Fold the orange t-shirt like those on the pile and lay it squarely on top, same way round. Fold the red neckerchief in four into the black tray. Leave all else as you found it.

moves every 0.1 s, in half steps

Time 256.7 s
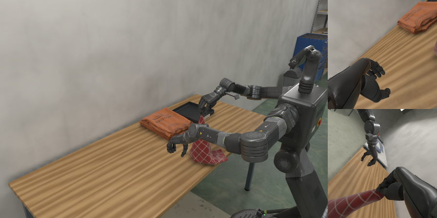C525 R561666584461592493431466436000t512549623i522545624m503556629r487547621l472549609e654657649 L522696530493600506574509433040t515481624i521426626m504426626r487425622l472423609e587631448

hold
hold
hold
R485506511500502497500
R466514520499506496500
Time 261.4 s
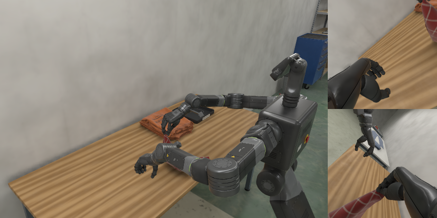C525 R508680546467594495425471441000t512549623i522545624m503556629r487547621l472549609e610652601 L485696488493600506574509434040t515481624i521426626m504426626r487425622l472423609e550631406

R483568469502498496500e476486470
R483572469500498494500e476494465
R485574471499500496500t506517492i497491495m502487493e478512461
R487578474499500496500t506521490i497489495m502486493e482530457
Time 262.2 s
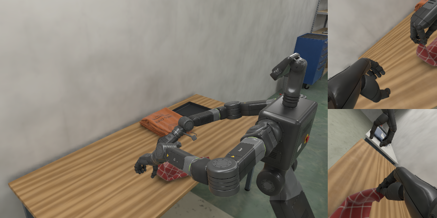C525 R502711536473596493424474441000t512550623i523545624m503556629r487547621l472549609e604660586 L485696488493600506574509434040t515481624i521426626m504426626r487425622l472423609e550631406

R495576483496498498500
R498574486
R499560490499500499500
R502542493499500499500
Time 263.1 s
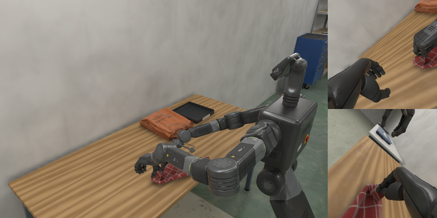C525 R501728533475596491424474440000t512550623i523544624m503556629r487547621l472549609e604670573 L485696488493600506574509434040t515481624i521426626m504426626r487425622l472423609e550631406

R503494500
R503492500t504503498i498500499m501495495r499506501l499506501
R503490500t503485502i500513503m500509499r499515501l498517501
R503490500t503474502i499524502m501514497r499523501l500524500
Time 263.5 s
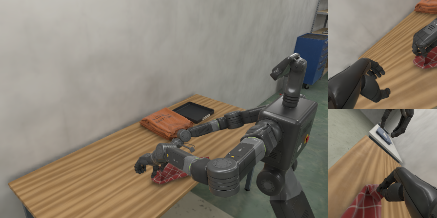C525 R501727533474596491424474440000t511547622i521546624m503561627r487556622l470559610e604670574 L485696488493600506574509434040t515481624i521426626m504426626r487425622l472423609e550631406

R503490500t504474502i501524502m501513498r500516500l501520499
R504486502t503479501i499520499m501510498r501509499l502510499
R511462506500504497500t500491500r501506499l501504499e498474531
R519438512500508494500m500502500e497456554
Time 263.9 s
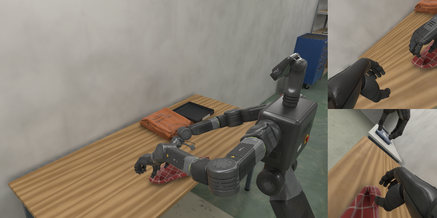C525 R502722533475597492423475441036t515521624i521571625m505573625r487571621l472574609e604668577 L485696488493600506574509434040t515481624i521426626m504426626r487425622l472423609e550631406

R523422517500508492500e500444557
R523428514500508492500
R515450508t500501500
R508480503500502497500
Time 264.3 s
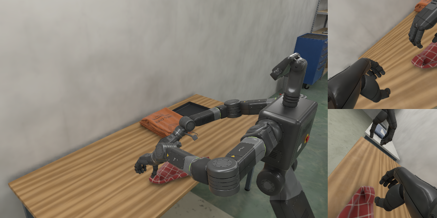C525 R506710536479598493419479445036t515521624i521572625m504573625r487573621l472575609e604658587 L485696488493600506574509434040t515481624i521426626m504426626r487425622l472423609e550631406

hold
hold
hold
R516494512500502497500 L502496509500502500500t500499500i500501500m500501500r500504500l500504500
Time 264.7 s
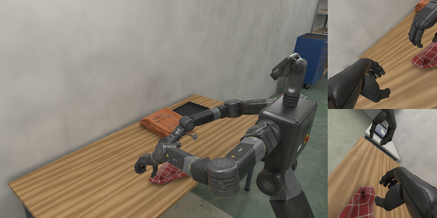C525 R506710536480598493419479445036t515521624i521572625m504573625r487573621l472575609e604658587 L485696488493600506574509434040t515481624i521426626m504426626r487425622l472423609e550631406

R534490526500506497500 L502496517500504500500t501491499i500505499m500503499
R553486544500510494500 L504498529500508500500t500498500i500503500m500503500l500501500
R566486556499514493500 L506498540500510500500t500494499i500504499m500502499l500501500
R575484562500514492500e546480575 L507496547500512500500t501485496i500508498m500505499
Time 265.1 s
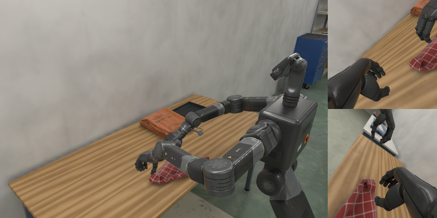C525 R516708545483598494414483452036t515521624i521572625m504573625r487573621l472575609e610656599 L486696494494600506570509430031t515475624i521430625m504429625r487429622l472426609e547633409

R577488562500516492500e550480571 L507496553500512500500t500499500i500501500m500501500
R573490558499516490500 L508498554500512500500t500494499i500504500m500503500
R572494556501516489500 L511498557500512500500t499510503i500496502m500499501
R569496553501514489500 L514498560500512500500i500497501
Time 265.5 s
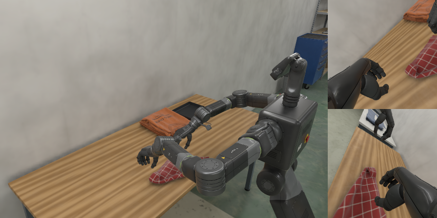C525 R531706557489599497409488461036t515521624i521572625m504573625r487573621l472575609e621653612 L487696505495600507564508424026t515472624i521432625m504431625r487429622l472427609e542638414

R567498550500514492500 L515498565500514500500
R565502549502512493500 L518500570500520500500t500503500m500499500
R568508549502512493500e555494540 L520504576499526501500
R568514549500510494500e558496537 L523510582499530501500
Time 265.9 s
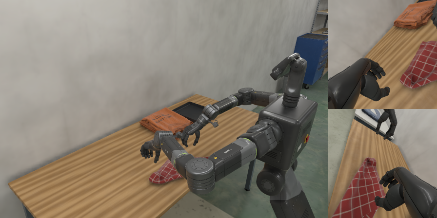C525 R544707567493600498405493470036t515521624i521572625m504573625r487573621l472575609e632652621 L490697520496600507552508415033t515477624i521430626m504430625r487429622l472427609e535644422

R568518546500510494500 L525514585499530501500
R567522545502510496500 L528520591499530499500
R564528542502510496500 L530524594499530499500
R560530540502510496500 L532526595500530500500
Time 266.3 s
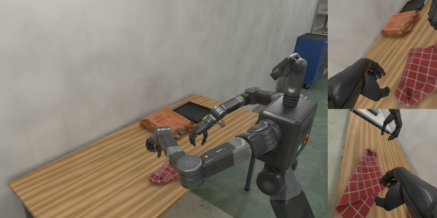C525 R557713576496600499403495476036t515521624i521572625m504573625r487573621l472575609e645654627 L495702538498600506533506406033t515477624i521430626m504430625r487429622l472427609e528651436

R558532537500510494500 L535528595499530501500e476530581
R549530531500510494500 L538530593499528501500e480526583
R543530526500510494500 L539532591500528500500
R533528519502508496500 L538532587500528500500
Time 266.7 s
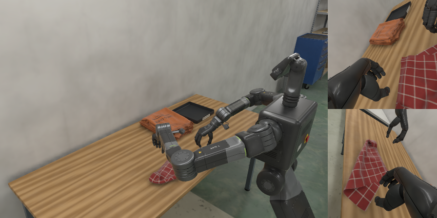C525 R566719582499600500401499483036t515521624i521572625m504573625r487573621l472575609e654657630 L502709557499600506513506401033t515477624i521430626m504430625r487429622l472427609e524657453

R525526515500508497500 L538532581497530500500
R519524510 L538534578497528500500
R518522508500504500500 L540538577497528500500
R515522508 L543542574496526501500
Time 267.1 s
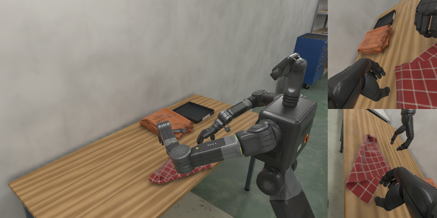C525 R570724584500600500401500487036t515521624i521572625m504573625r487573621l472575609e658659630 L509717573501600503493503400033t515477624i521430626m504430625r487429622l472427609e524663470

R512522505500504500500 L543544572497526503500
R510520505e504506499 L542544567497526503500
R508518500 L539544562499524501500
R504514502501502501500 L533536551499520501500
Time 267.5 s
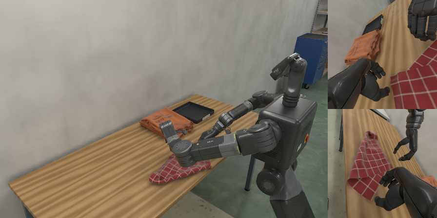C525 R571729585500600500401500488036t515521624i521572625m504573625r487573621l472575609e660661630 L517726587500600501476501403033t515477624i521430626m504430625r487429622l472427609e528668487

R503512500 L525526537499514501500
L515512519
L507502505500502500500
L500498497
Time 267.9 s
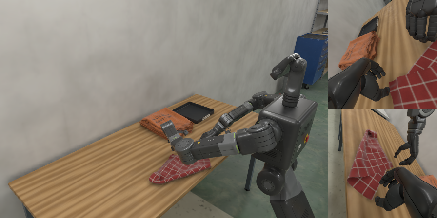C525 R572730585500600500401500489036t515521624i521572625m504573625r487573621l472575609e660662630 L520729590500600500471500404033t515477624i521430626m504430625r487429622l472427609e531670494

hold
hold
R501498499
hold
hold
R500498497
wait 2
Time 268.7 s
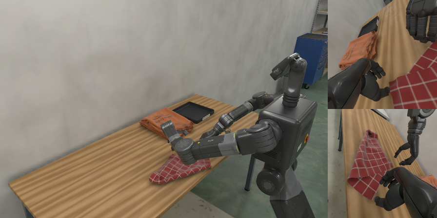C525 R571730585500600500401500489036t515521624i521572625m504573625r487573621l472575609e660662630 L520729590500600500471500404033t515477624i521430626m504430625r487429622l472427609e531670494

hold
R505508493500498500500 L503508503500508500500t500497500i500502500m500501500r500503500l500503500
R506518486500496500500 L504520504500518500500t501490498i500506498m500503499
R507524483500496500500 L507528507500522500500t500497500i500503500m500501500
R505524485500496503500 L504528507500522500500t501490498i500506499m500503499
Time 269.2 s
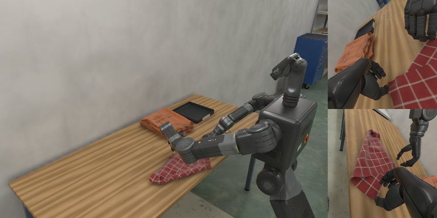C525 R572733583500600500401500487036t515521624i521572625m504573625r487573621l472575609e660664629 L520732591500600500462500407023t516471623i521434625m504432625r487431622l472429609e533671498

R507522483500496503500 L504526507500522500500t499503501i500499501m500501501
R507524483499494501500 L504526507500520500500
R503522489500496500500 L503524503501512501500
R503522494 L503522500
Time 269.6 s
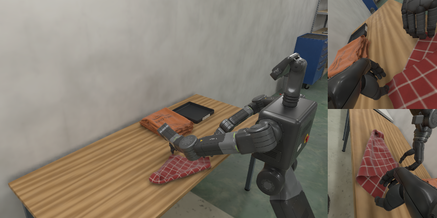C525 R573738581499600499401499484036t515521624i521572625m504573625r487573621l472575609e660668627 L521738593500600500451500413025t515473624i521433626m504432626r487432622l472430609e537672505

R501520499 L500520497t500501500
R501518499 L501518499500500500500
R501512499 L501510499
L501502499
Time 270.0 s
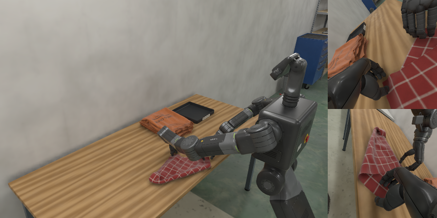C525 R573742581499600500401499484036t515521624i521572625m504573625r487573621l472575609e660670626 L521742593500600500450500413026t515474624i521433626m504433626r487432622l472430609e539674507

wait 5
L500496497
hold
hold
hold
L500500497
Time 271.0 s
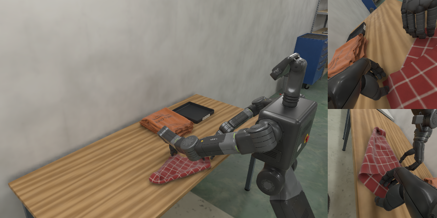C525 R573742581499600500401499484036t515521624i521572625m504573625r487573621l472575609e660670626 L520742593500600500450500413026t515474624i521433626m504433626r487432622l472430609e538674506

R500502497 L500502497
R500504497 L501504499
R500506497 L503504500
R501506499 L501504499
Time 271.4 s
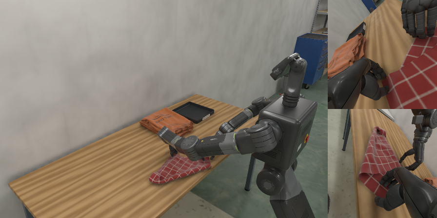C525 R573743581499600500401499484036t515521624i521572625m504573625r487573621l472575609e660671626 L520743593500600500450500413026t515474624i521433626m504433626r487432622l472430609e539674507

R501506499 L501504499
R501506499 L503506497
hold
Lt500499500
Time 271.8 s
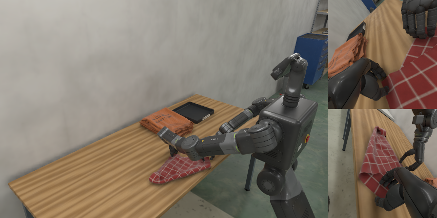C525 R573743581499600500401499484036t515521624i521572625m504573625r487573621l472575609e660671626 L520743593500600500450500413027t514474624i521433626m504433626r487432622l472430609e539674507

Lt501499500
Rm499500500
hold
Lt501498500
Rt500502500i500498500m500497500r500498500l500497500 Lt501497500i500504500m500504500r500504500l500503500
R500506500t500504500i500496500m500495500r500496500l500494500 L500504497t500495500i500506500m500506500r500506500l500506500
R499506499i500496500r500496500 L500504494i500506500m500506500r500506500
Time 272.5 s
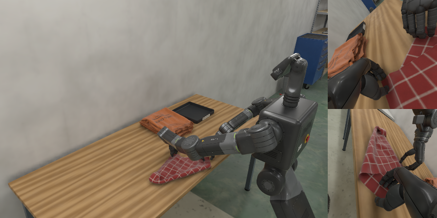C525 R573743580499600500401499484034t514521624i521569625m504569625r487571621l472571609e660671626 L520743593500600500450500413021t515473624i521437626m504437626r487436622l472434610e539674508

R496504498i500496500m500495500r500496500l500495500 Lt500495500i500506500m500506500r500506500l501506500
R494504500t501506500i500496500m500495500r500496500l500495500 Lt500495500i500506500m500506500r500506500l501506500
R494504500i500496500m501495500r500496500l500495500 L500506497i500506500m500506500r500506500l500506500
R496504498t501506500i500496500m500495500r500496500l500495500 L500506494t501494500i500507500m500506500r500506499l500506500
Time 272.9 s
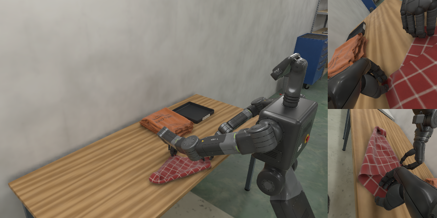C525 R572743580499600500401499484027t514522625i521565625m504564625r487566621l472565609e659671626 L520743592500600500450500413010t515469625i521444626m504444626r487443622l472441610e539674507

R496504498t500507500i500496500m500495500r500496500l500495500 L500506494t500494500i500507500m500506500r500506499l500506500
R494504500t501508499i500496500m500495500r500496500l500495500 L500504494t500494500i500507499m500506500r500506500l500506500
R494504500t501509499i500496500m500495500r500496500l501495500 Lt500493499i500507498m500507499r500505500l500506500
R493504498t500509499i500495500m500495500r500496500l501495500 L500506494t501489497i500507498m500504498r500505500l500506500
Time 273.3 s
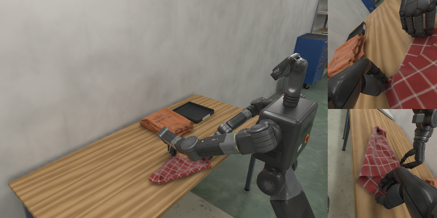C525 R571743580499600500401499484017t515527625i521560625m504558625r487561621l472559609e658671626 L520743592500600500450500413002t515466625i521450626m504450626r487450622l472448610e539674507

R493504498i500495500m500495500r500496500l500495500 Lt503474490i498515494m501507496
R496504498t500506500i500496500m500495500r500496500l500495500 L499506493t505461481i497521489m501510493
R496504498t500506500i500495500m500495500r500496500l500495500 Lt506459479i498523488m501511494
R496504498t500506500i500495500m500495500r500496500l500495500 L497506494
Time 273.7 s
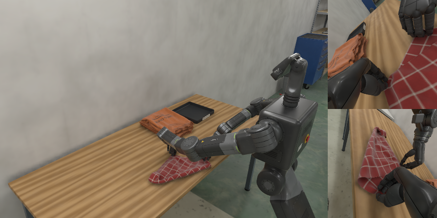C525 R569743580499600500401499484007t514531625i521554625m504552625r487556621l472552609e657671625 L520743592500600500450500413000t514463625i521450626m502452625r487453621l472451610e538674506

Rt500508500i500495500m500495500r500495500l500496500 Li498524488
Rt501509499i500495499m500495500r500495500
R500506500t501510499i500495499r500495500 Lt506461478
Rt501511499r500495500 Lm503510494
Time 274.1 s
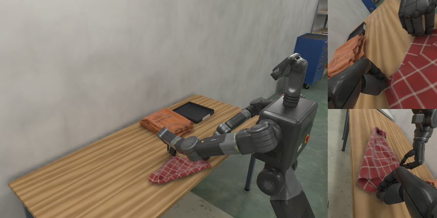C525 R569743580499600500401499484000t514534626i521550625m504548626r487550622l472549609e656671625 L520743591500600501450500413000t515463625i521450626m502452625r487453621l472451610e538674506

Rt501512497m501497499r500496500
Rt503528489i499488495m501493496
Rt505541479i497480490m502489493
Rt506544476i497477488m501488492
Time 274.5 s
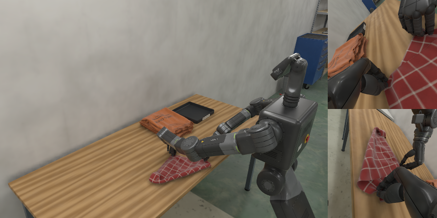C525 R569743580499600500401499484000t515539625i523549625m502546625r487547621l472549609e656671625 L520743591500600501450500413000t515463625i521450626m504452625r487453621l472451610e538674506

Ri496478489
Rt506539478m503490494 Lm501511494
hold
Rm501488493
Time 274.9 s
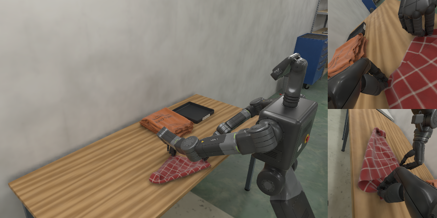C525 R569743580498600500401498484000t514541624i521550625m503548625r487547621l472549609e656671625 L520743591500600501450500413000t515463625i521450626m505452625r487453621l472451610e538674506

hold
R504502502 L499502493
R504492502500502500500 L498494491500498500500
R504478504500504500500 L498480489500494500500
R505462506500506500500 L498462486497492500500
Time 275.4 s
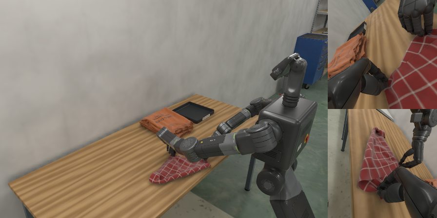C525 R569742580499600499401499485000t514541624i521550625m504548625r487547621l472549609e657671625 L519741591500600500452500412000t515463625i521450626m505452625r487453621l472451610e537674503

R505450509501508501500 L498450483499488499500
R506446513501512501500 L495446480501482499500
R507448520500516503500 L494446476503476500500
R507450526500518503500 L493448471504472499500
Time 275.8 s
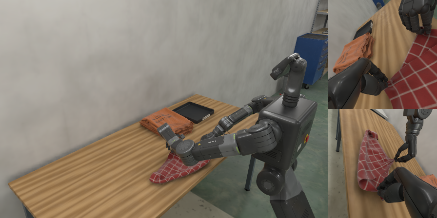C525 R570732583497600500400497493000t514541624i521550626m504548625r487547621l472549609e660667628 L518731587500600500462500407000t515463625i521450626m505452625r487453621l472451610e531672493

R510454532500520503500 L496450469504470499500
R511456536500520503500 L498454464504470499500e477482435
R511462536500518503500 L499460466504474499500e480480445
R508470530500514503500 L499468472503480497500
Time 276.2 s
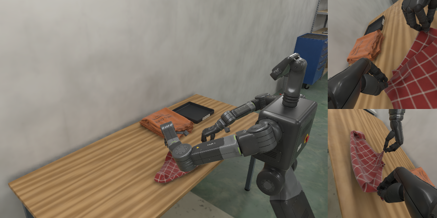C525 R572723590495600500400495506000t514541624i521550626m504548625r487547621l472549609e665664630 L517722580500600504482504402000t515463625i521450626m505452625r487453621l472451610e527669480

R506480522500508500500 L500478482503486497500
R505490512500504500500
L502496496
hold
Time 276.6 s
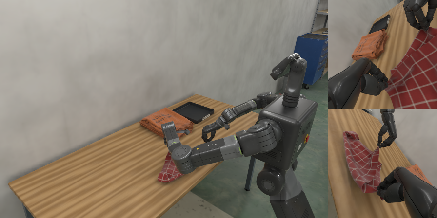C525 R572721593495600500401495510000t514541624i521550626m504548625r487547621l472549609e667663631 L517720578501600505488505401000t515463625i521450626m505452625r487453621l472451610e526668476

hold
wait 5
R502488509501506501500 L500488494501494501500
R505478517501510501500e508486506 L502476487501486501500
R507462526501516504500e512480508 L503460479504478502500
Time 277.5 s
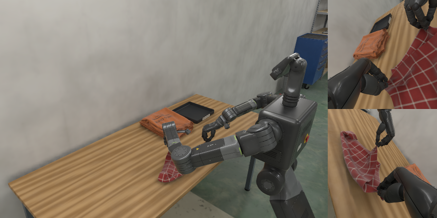C525 R572719595494600501401494513000t514541624i521550626m504548625r487547621l472549609e668662631 L517718577500600505492505400000t515463625i521450626m505452625r487453621l472451610e526667474

R510452532503518506500 L504450475506472500500
R512442537503522506500 L503442470506466500500
R512438537503524506500 L504438469506464500500
R514436536503524506500 L507436469507464502500
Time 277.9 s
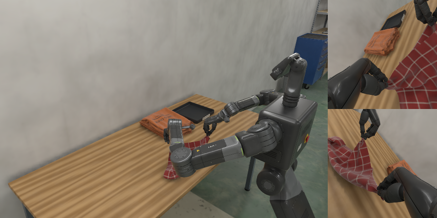C525 R574709602491600503404490527000t514541624i521550625m504548626r487547621l472549609e672658633 L517707572498600509514509401000t515463625i521450626m505452625r487453621l472451610e524664465

R515434532503524506500 L509434471507466502500
R518432526503522506500 L511432471507468502500
R520428522504520507500e514468506 L514430471507470502500
R522426521504518507500 L517428471507472502500
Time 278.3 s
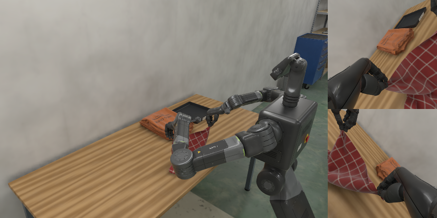C525 R577695608487599507410485541000t514541624i521550625m504548626r487547621l472549609e675653634 L519694566494599514535515408000t515463625i521450626m505452625r487453621l472451610e524661459

R522422521504518507500 L517426471507472505500
R522420518504516507500 L520424471507474505500
R520418517504516507500 L520422471507476505500
R519418515505516506500 L521422470507476505500e493472501
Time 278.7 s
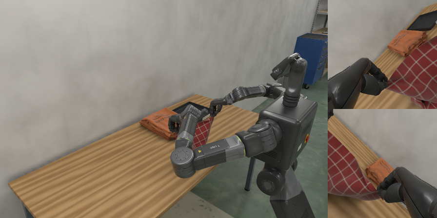C525 R581680612482598511417479551000t514541624i521550625m504548626r487547621l472549609e678646635 L522679561488598517551521417000t515463625i521450626m505452625r487453621l472451610e523657457

R518418514507516507500 L523420471507476505500e490466504
R514422509507514507500 L524424473507478505500
R515422505504512507500e500462503 L526424472506482503500
R517422498504510507500 L527424470504486504500
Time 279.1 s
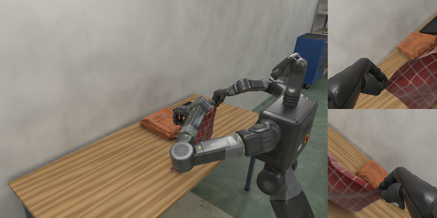C525 R584664615479596517423473558000t514541624i521550625m504548626r487547621l472549609e678640635 L526664555482596520563527427000t515463625i521450626m505452625r487453621l472451610e521650458

R523424493505508506500 L527424470504490504500
R528426486504506504500 L528426472505490506500
R531426483504506504500 L528428472504490504500
R534428481504506504500 L530428473504490504500
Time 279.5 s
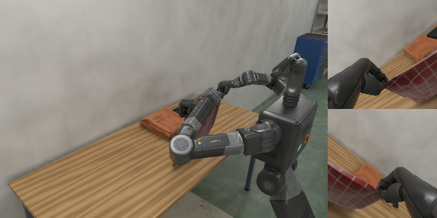C525 R589649613476595520427468561000t514541624i521550625m504548626r487547621l472549609e678633635 L532649550477595522567532433000t515463625i521449626m505452625r487453621l472451610e520644461

R532434479505506506500 L528432475504492504500e495450515
R525446480 L525446477504494504500e499442501
R519460483503502503500 L518460481503494503500e500444494
R510478491 L509478489e502466496
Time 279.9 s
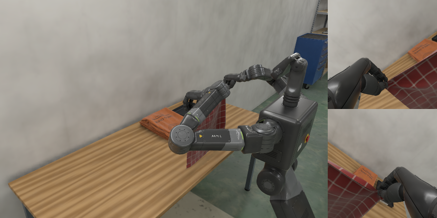C525 R594638610473593524430464562000t514541624i521550625m504548626r487547621l472549609e678627635 L536638545474593524569536437000t515463625i521449626m505452625r487453621l472451610e520633463

R504492496
hold
hold
R500500500500502500500
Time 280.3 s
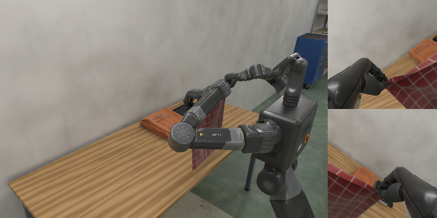C525 R594637609473593524430464562000t514541624i521550625m504548626r487547621l472549609e678626635 L536637545474594524570535438000t515463625i521449626m505452625r487453621l472451610e520632463

R501498499
hold
hold
hold
